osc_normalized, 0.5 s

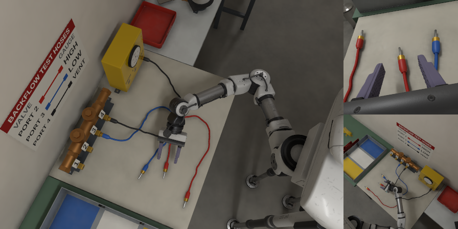R 647 163 58, -19 78 -59, 97 24 1, 60. Camera 527 421 1279, 15 -33 -93, -89 -46 3

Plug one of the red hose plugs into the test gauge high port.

[-0.023, 0.043, -0.077, 0.002, 0.000, 0.054, -0.09]
